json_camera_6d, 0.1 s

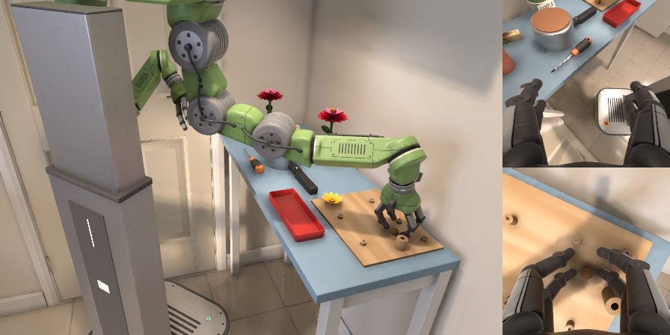R 402 157 1007, 20 74 64, 68 36 -63, 31, tips 18 -24 146, 18 24 147, -18 24 147, -18 -24 146. L -187 -179 1349, 57 82 4, -50 39 -77, 126, tips 18 74 147, 18 -74 147, -18 -74 147, -18 74 147. Base. Camera 644, 2 -88 -48
{"right": {"position": [0.402, 0.157, 1.007], "rotation": [0.701, -0.568, 0.432, 0.683, 0.361, -0.634], "gripper": 0.031, "thumb": [0.018, -0.024, 0.146], "index": [0.018, 0.024, 0.147], "middle": [-0.018, 0.024, 0.147], "ring": [-0.018, -0.024, 0.146]}, "left": {"position": [-0.187, -0.179, 1.349], "rotation": [0.647, -0.422, -0.635, -0.504, 0.388, -0.772], "gripper": 0.126, "thumb": [0.018, 0.074, 0.147], "index": [0.018, -0.074, 0.147], "middle": [-0.018, -0.074, 0.147], "ring": [-0.018, 0.074, 0.147]}, "base": [0.000, 0.000, 0.000]}

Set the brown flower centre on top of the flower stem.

{"right": {"position": [0.402, 0.157, 1.007], "rotation": [0.701, -0.568, 0.432, 0.683, 0.360, -0.635], "gripper": 0.031, "thumb": [0.018, -0.021, 0.147], "index": [0.018, 0.021, 0.147], "middle": [-0.018, 0.021, 0.147], "ring": [-0.018, -0.022, 0.146]}, "left": {"position": [-0.187, -0.179, 1.349], "rotation": [0.647, -0.422, -0.635, -0.504, 0.388, -0.772], "gripper": 0.126, "thumb": [0.018, 0.074, 0.147], "index": [0.018, -0.074, 0.147], "middle": [-0.018, -0.074, 0.147], "ring": [-0.018, 0.074, 0.147]}, "base": [0.000, 0.000, 0.000]}
